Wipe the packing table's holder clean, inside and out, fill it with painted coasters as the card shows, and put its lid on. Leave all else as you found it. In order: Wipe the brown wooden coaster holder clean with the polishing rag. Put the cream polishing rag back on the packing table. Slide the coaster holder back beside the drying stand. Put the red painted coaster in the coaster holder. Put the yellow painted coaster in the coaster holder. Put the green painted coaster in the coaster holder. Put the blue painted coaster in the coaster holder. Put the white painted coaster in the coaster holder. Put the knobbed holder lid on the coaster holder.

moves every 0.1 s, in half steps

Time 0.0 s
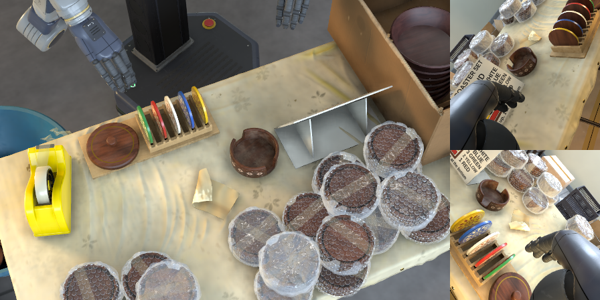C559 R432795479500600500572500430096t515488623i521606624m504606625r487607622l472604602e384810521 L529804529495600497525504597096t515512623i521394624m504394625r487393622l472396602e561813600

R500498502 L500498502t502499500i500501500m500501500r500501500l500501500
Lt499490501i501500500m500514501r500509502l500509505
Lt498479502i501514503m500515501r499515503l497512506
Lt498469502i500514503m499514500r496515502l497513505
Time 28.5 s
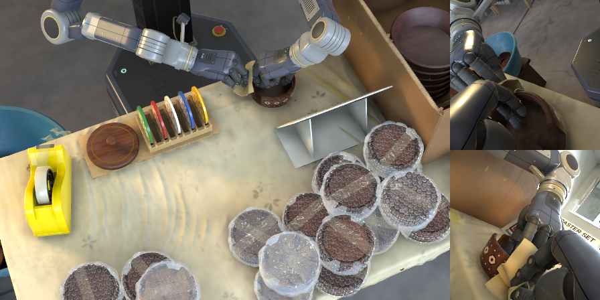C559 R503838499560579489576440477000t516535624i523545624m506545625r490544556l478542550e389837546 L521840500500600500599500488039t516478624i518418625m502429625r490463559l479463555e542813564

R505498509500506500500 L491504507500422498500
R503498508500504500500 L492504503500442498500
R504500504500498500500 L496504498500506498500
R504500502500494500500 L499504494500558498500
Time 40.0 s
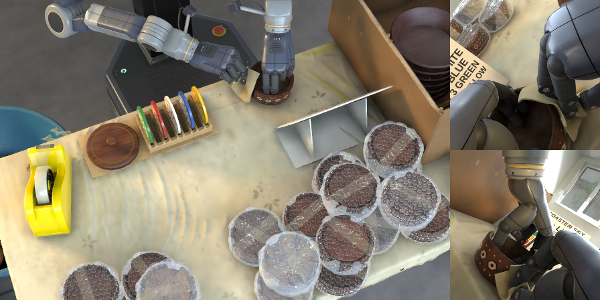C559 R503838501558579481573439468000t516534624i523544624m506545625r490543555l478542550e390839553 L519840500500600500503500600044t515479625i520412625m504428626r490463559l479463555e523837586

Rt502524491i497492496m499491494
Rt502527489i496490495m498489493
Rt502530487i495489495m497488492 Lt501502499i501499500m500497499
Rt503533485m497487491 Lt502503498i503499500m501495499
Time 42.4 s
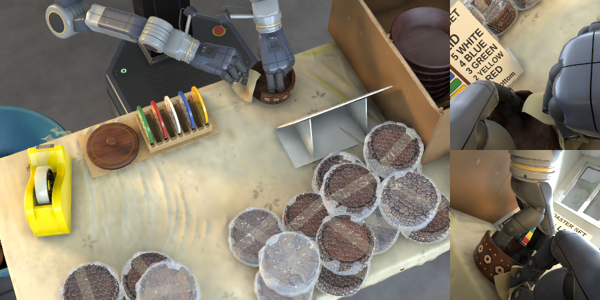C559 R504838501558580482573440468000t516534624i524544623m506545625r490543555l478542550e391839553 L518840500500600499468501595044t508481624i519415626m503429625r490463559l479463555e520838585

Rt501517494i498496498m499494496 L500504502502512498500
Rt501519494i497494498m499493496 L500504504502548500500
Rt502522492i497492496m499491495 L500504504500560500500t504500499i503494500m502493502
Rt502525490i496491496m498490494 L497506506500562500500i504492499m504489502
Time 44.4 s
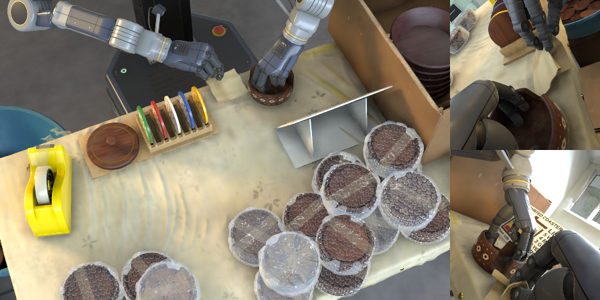C559 R488832501559580487576440475000t517535625i524545624m506545624r490543555l478542550e371826546 L520840500500600499573500568042t517477624i522412626m505428625r490463559l479463555e532831578

Lt497492501i499512500m499507501
L500504502t496490500i499514499
Lt496490500
R500498502 Lt500495499
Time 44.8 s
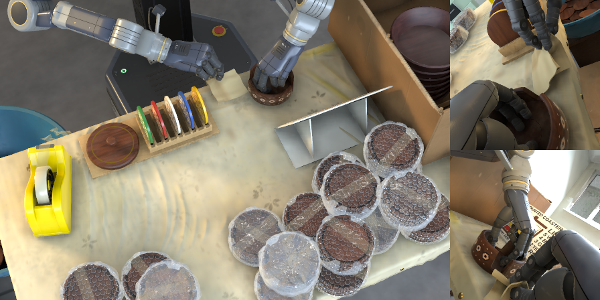C559 R488832501559580487576440475000t517535625i524545624m506545624r490543555l478542550e371826546 L520840500500600500573500568023t512468624i521425625m504434626r490463559l479463555e532831579

Lt502499500i500501500
hold
hold
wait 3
L500494500500474500500
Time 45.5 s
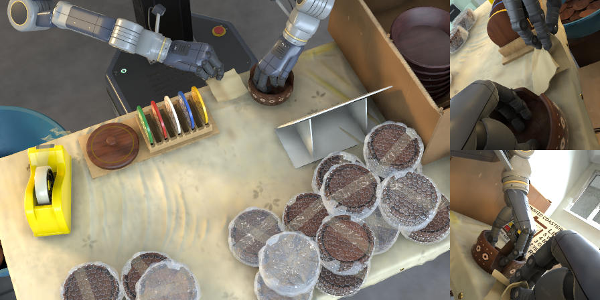C559 R488832501559580487576440475000t517535625i524545624m506545624r490543555l478542550e371826546 L520840500500600500572500570023t515468624i521426625m504435626r490463559l479463555e532831579

L500490500500446500500
L498492500500436500500
L498496500500436500500
L498500500500436500500
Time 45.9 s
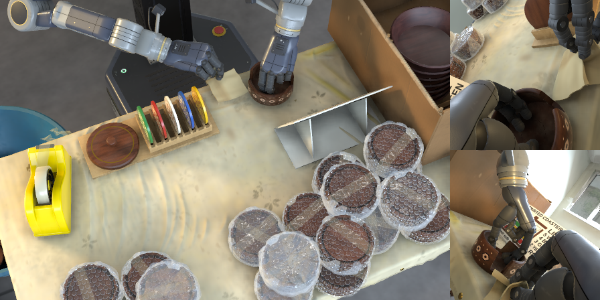C559 R488832501559580487576440475000t517535625i524545624m506545624r490543555l478542550e371826546 L520839500500600500532500595023t515468624i521426625m504435626r490463559l479463555e527835583

L498500502500436500500
L496498502500436500500
L496498502500436498500
L496500502500436498500
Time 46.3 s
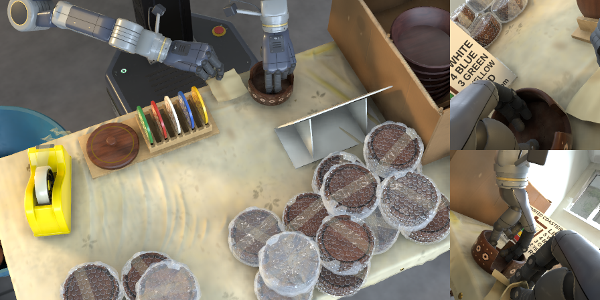C559 R488832501559580487576440475000t517535625i524545624m506545624r490543555l478542550e371826546 L519839500500600500484500599023t515468624i521426625m504435626r490463559l479463555e522837585

L496500500500436500500
L498502500500436500500
L498506500500442500500
L498504500498464500500
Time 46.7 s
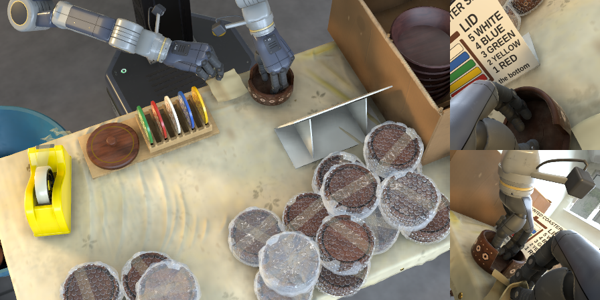C559 R488832501559580487576440475000t517535625i524545624m506545624r490543555l478542550e371826546 L518840500500600500443500582023t515468624i521426625m504435626r490463559l479463555e518836582

hold
L500500502500498500500
hold
hold
Lt501505500i500492500m500494499
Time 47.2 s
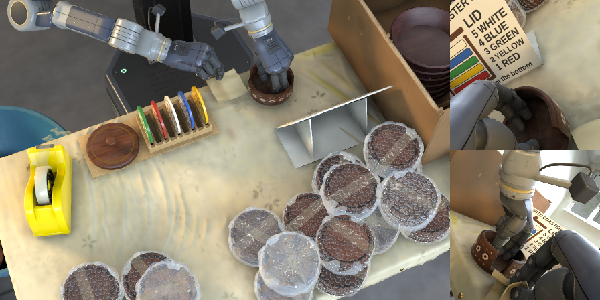C559 R488832501559580487576440475000t517535625i524545624m506545624r490543555l478542550e371826546 L518840499500600500441500581023t515468624i521425625m504435626r490463559l479463555e517836582

Lt500512500i500486500m500492499
Lt500511500m500493500
Lm500496500
Lt500505500m500496500
Lt501509500m500493501
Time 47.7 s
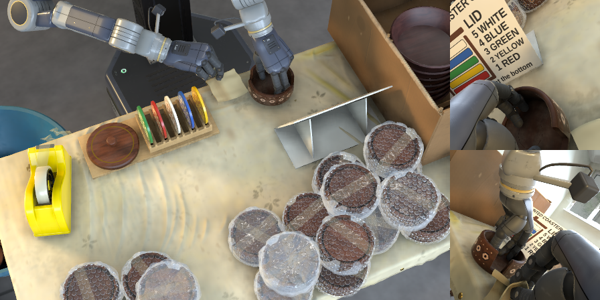C559 R488832501559580487576440475000t517535625i524545624m506545624r490543555l478542550e371826546 L518840499500600500441500581041t515476624i521412625m504429625r490463559l479463555e517836582

Lt501513500m501491501
Lt501517500m501489501
Lt502520500m500488501
Lt502521500i499499501
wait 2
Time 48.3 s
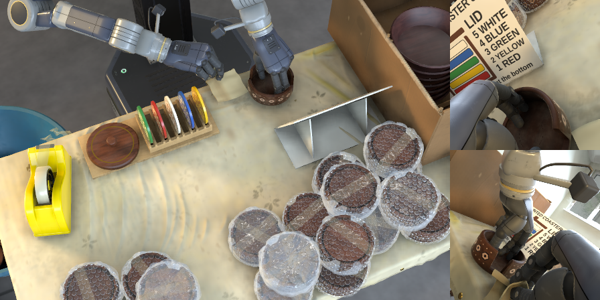C559 R488832501559580487576440475000t517535625i524545624m506545624r490543555l478542550e371826546 L518840499500600499441501581042t515478624i520412626m505430625r490463559l479463555e517836582

L502500504502530500500t500505501i501501499m499494501
R502494502 L502500504502558500500t500507501i501498499m498491501
R512474501 L502500504500570500500t500509500i501500499m497489501e526506521
R520452502500502500500 L502500504500570500500t500511500m498489501
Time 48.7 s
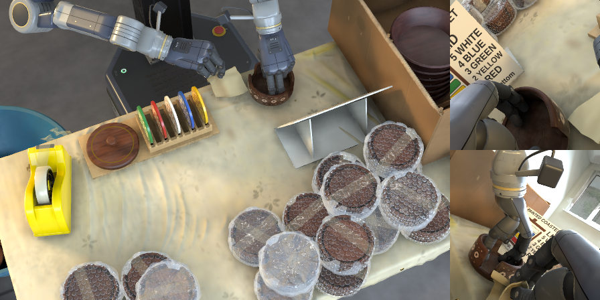C559 R490829501559580487576440475000t517535625i524545624m506545624r490543555l478542550e372826545 L518840500501600500479500598041t515476624i521413625m503428625r490463559l479463555e521837585

R524442502 L504500504500570502500t501515499
R528442503500504500500 L504500504500570502500i500498500m501490500
R538452502500506500500 L502500504500570500500
R548464500500506500500 L502500504500566500500
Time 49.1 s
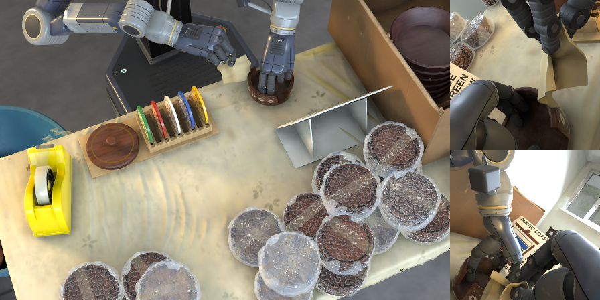C559 R497818500558580486575440473000t517535625i524545624m506545624r490543555l478542550e381829537 L519840500500600499530500595040t515476623i521413625m504428625r490463559l479463555e526836585

R556480501498508500500 L502500502500540500500
R558494501498510498500 L500500502502514500500
R538512504t501520493i496493497m499492496
R512528503t501523491i496491496m499491495
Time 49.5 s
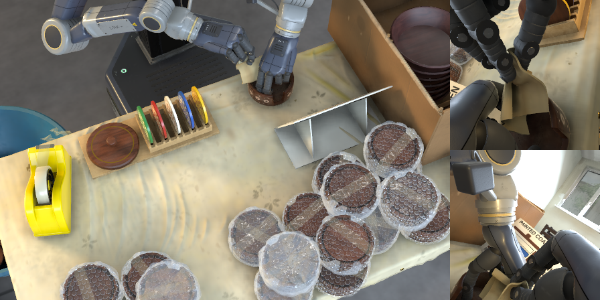C559 R507818500558580483574440469000t517535625i523546624m507545625r490543555l478542550e392832532 L519840500500600500541500591040t515476623i521413625m504428625r490463559l479463555e528835584

R496536502t501521492i497492496m499492495 L500502502500500500500
R488540503t500516494i498494497m498494496 L500502502
R480542504
R475540506
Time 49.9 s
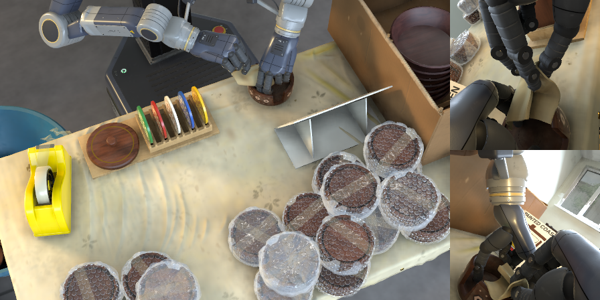C559 R504827501558579482573439469000t516536624i524547624m503544624r490543555l478542550e389835541 L519840500500600499541501591040t515476623i521413625m504429625r490463559l479463555e528835584

R475538506
R482536504
R494536501
R506534501502500502500
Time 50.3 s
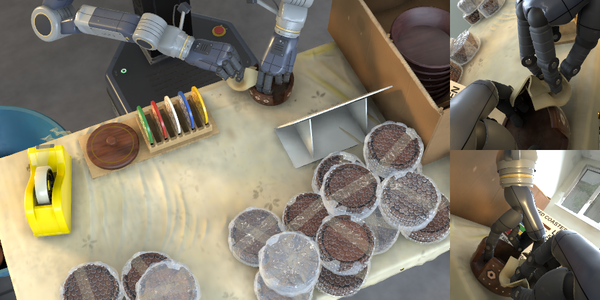C559 R501835501558579482573439469000t516536624i524547624m503544624r490543555l478542550e384834546 L519840500500600499541501591040t515476623i521413625m504429625r490463559l479463555e528835584

R512526499
R516516499
R510506501
Rt501517494i497492497m502494497
